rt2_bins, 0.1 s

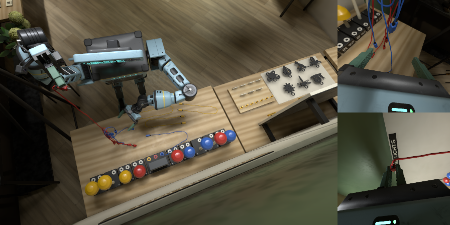R 498 -146 1678, 92 38 -4, -1 -7 -100, 13. L 424 -62 983, 36 -73 -59, -90 -44 -1, 108. Base. Camera 848 85 2208, -33 13 -94, 24 97 5

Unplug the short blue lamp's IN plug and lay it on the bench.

0 128 128 128 128 128 128 255 145 116 121 121 125 128 5 128 128 128
